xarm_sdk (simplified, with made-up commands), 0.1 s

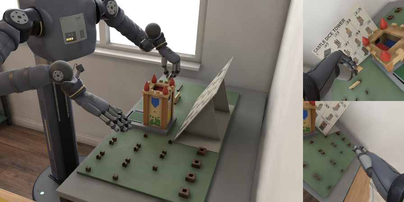R 541 -239 215, 0 0 -100, 86 50 1, 29, tips 56 104 74, 27 143 97, 4 154 102, -17 145 98, -40 123 86. L 438 278 199, 0 0 -100, -99 -15 0, 1, tips 16 -39 124, 21 -56 126, 4 -54 124, -12 -51 122, -27 -52 109. Base. Camera 1214 -785 784, -56 68 -48, 76 65 2
right.set_servo_cartesian([540.6, -239.4, 215.2, 179.7, -0.1, 120.3])
right.set_gripper_position(260)
right.move_thumb(55.8, 104.0, 74.2)
right.move_index(27.1, 143.2, 96.8)
right.move_middle(4.4, 153.5, 102.2)
right.move_ring(-17.3, 144.6, 97.6)
right.move_little(-39.6, 122.8, 85.6)
left.set_servo_cartesian([438.5, 277.8, 198.8, 179.9, -0.2, -81.2])
left.set_gripper_position(12)
left.move_thumb(15.5, -39.1, 124.1)
left.move_index(21.4, -56.5, 125.5)
left.move_middle(3.7, -54.3, 124.5)
left.move_ring(-12.2, -50.9, 121.7)
left.move_little(-27.5, -52.3, 109.3)
base.move(0.0, 0.0, 0.0)

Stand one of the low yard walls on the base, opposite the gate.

right.set_servo_cartesian([540.5, -239.6, 215.0, 179.7, -0.2, 120.3])
right.set_gripper_position(264)
right.move_middle(4.4, 153.2, 102.3)
right.move_ring(-17.3, 144.3, 97.9)
right.move_little(-39.8, 122.1, 86.1)
left.set_servo_cartesian([454.0, 247.3, 239.6, 179.9, -0.3, -81.5])
left.set_gripper_position(0)
left.move_thumb(16.1, -53.1, 118.8)
left.move_index(20.7, -47.7, 122.4)
left.move_middle(3.9, -51.9, 123.5)
left.move_ring(-11.9, -49.0, 121.3)
left.move_little(-27.4, -52.8, 109.4)
